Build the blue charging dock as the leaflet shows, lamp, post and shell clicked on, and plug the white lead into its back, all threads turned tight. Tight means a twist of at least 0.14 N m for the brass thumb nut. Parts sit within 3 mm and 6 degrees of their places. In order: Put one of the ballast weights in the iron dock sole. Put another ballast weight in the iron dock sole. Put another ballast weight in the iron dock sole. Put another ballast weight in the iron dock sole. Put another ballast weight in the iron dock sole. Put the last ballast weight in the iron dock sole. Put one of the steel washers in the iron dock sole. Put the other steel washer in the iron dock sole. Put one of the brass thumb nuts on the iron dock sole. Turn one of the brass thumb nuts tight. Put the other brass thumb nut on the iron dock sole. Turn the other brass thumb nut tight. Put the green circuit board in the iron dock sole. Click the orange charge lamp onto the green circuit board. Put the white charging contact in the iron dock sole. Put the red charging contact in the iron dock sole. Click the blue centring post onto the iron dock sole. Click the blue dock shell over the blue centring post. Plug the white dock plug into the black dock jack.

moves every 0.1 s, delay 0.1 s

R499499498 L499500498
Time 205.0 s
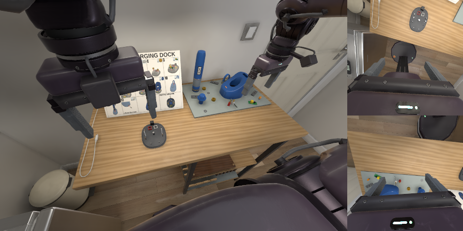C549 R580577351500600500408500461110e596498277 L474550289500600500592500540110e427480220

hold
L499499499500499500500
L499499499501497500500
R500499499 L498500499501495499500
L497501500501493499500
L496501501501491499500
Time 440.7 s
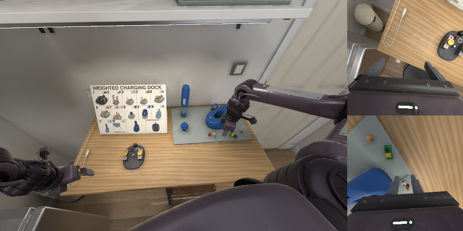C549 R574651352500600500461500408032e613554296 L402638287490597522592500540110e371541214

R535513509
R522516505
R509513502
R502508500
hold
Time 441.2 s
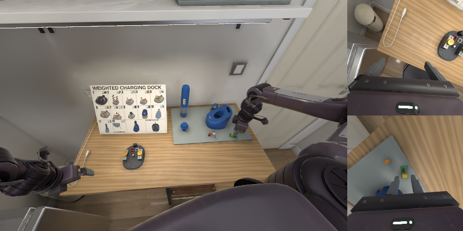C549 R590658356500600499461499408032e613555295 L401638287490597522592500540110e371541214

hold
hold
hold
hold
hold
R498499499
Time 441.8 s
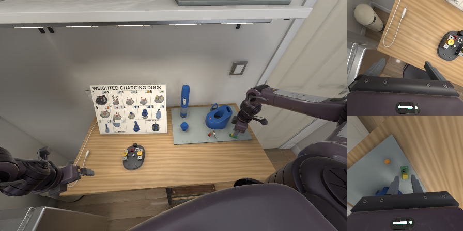C549 R590659357500600500461500408032e613555295 L402638287490597522592500540110e371541214

hold
R498499498
R499499498
hold
hold
R500507500
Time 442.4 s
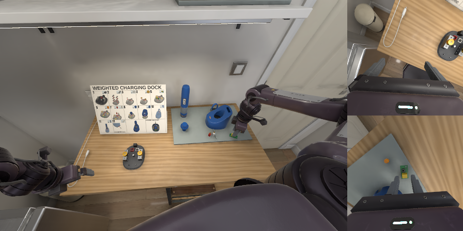C549 R590659356500600500461500408032e613555295 L402638287490597522592500540110e371541214

R499515500500500501500
R499514500
R500510499
R500505498
hold
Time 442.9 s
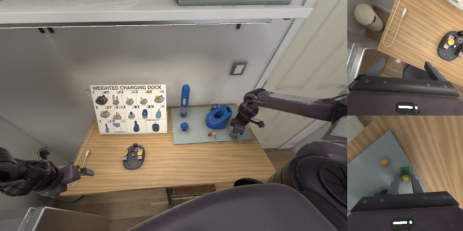C549 R590665357499600500461499408032e611556298 L402638287490597522592500540110e371541214

hold
R499498499500500500468
hold
hold
R500499499
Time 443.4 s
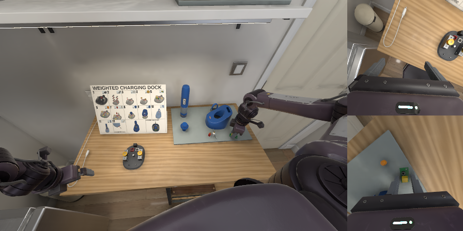C549 R590666357499600499461499408032e611556298 L402638287490597522592500540110e371541214

hold
hold
hold
hold
R500494499
R498488498
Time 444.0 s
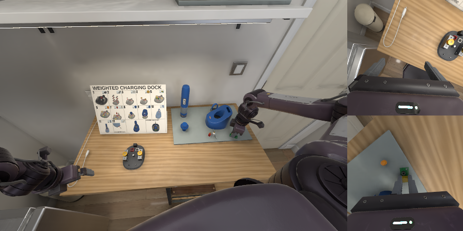C549 R590666357499600499461499408015e611556298 L402638287490597522592500540110e371541214

R491478494501499500500
R481470489
R468473483500498500500
R457482478499497500500
R452490477499497500500
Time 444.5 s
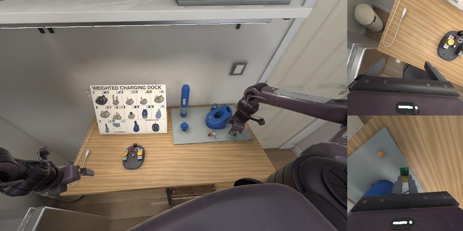C549 R581654353499600500463500407015e614554293 L402638287490597522592500540110e371541214

R450495477500497500500
R449498479500497500500
R449498481500496500500e482499527
R448499483500495500500
R447500486500495500500
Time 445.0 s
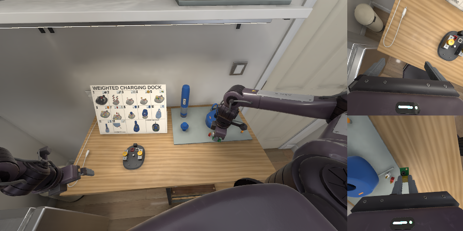C549 R554652341500600500468500405015e609554301 L402638287490597522592500540110e371541214

R447501486499495500500
R447501487500494501500
R448501487500494501500e461501530
R448499486500495500500e456501529
R448498485500495500500e452502526
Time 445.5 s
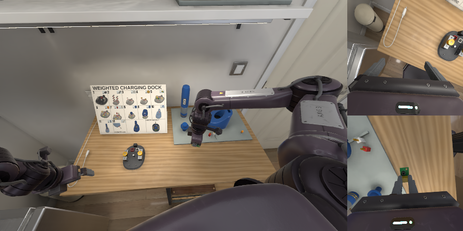C549 R525652334500600500479500402015e591555319 L402638287490597522592500540110e372541214

R448499484500494500500
R448497484500494501500
R449496484500495501500e447497514
R449497484500495500500e443491511
R449497484500494500500e443496506
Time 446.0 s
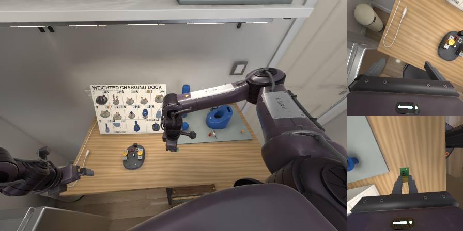C549 R495651326500600500489500401015e564556330 L402638287490597522592500540110e372541213

R449499484500495500500e447502501 Le500497504
R449500485500495501500e447506496
R449502486500495501500e447506492
R450504486500496501500e447506488
R450507487501496501500
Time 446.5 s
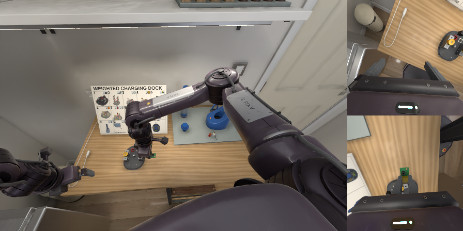C549 R466652318501600499499499400015e534557330 L402639286490597522592500540110e372542214

R453511488501496501500e450503480
R466517491500497500500e459501480
R480518496500498501500
R493515498500499501500
R501509500
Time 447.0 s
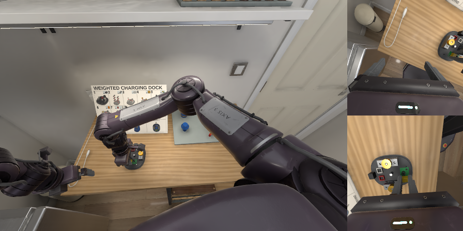C549 R445660313501600499505499400015e512560321 L402639287491597523592500540110e373541214

R502503500
hold
hold
hold
hold
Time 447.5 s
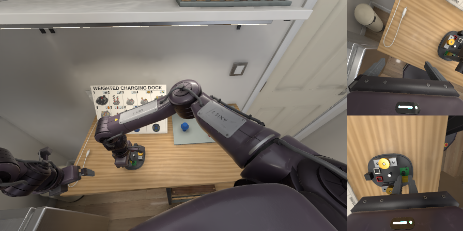C549 R444662313500600500505500400015e510561320 L402639287490597522592500540110e372541214

hold
R503499500
R504499500
R504499500
hold
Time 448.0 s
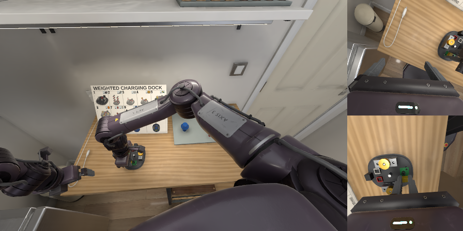C549 R444662313500600500505500400015e511561320 L402639287490597522592500540110e372541214

hold
hold
R501501500
R501503500
R502505499
R502505499
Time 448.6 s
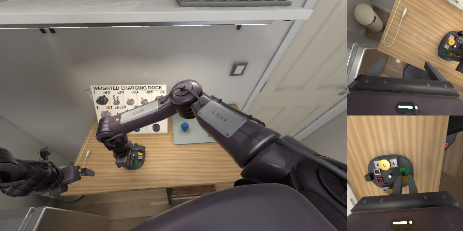C549 R445663313500600499505499400015e511562320 L402639287490597523592500540110e372541214

R501505500
R501504500500500501500
R501504499
R502503499
hold
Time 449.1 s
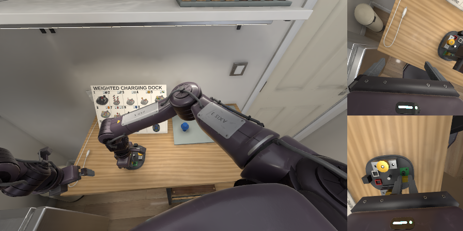C549 R445666313500600499505499400015e511563320 L402639287490597523592500540110e372541214

R501499500500500500500
hold
hold
hold
hold
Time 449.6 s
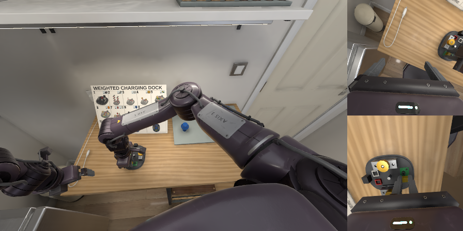C549 R445666313500600499505499400015e511563320 L402639287491597522592500540110e372541214

hold
hold
R502501499
R502502499500499499500
R503503499
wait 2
R503502499
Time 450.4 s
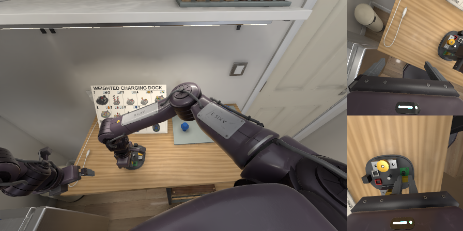C549 R444666314500600499506499400015e511563320 L402639287490597523592500540110e372541214

R503499499
R503495498
hold
R502497499
hold
hold
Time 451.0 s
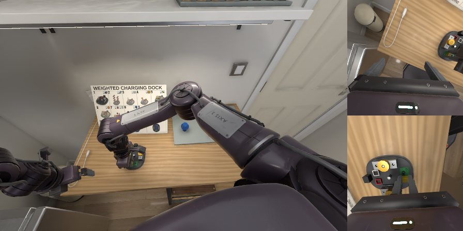C549 R445665313500600499506499400015e511563320 L402639287491597523592500540110e372541214

R501499500
hold
hold
R501498499500501501500
hold
R501500500
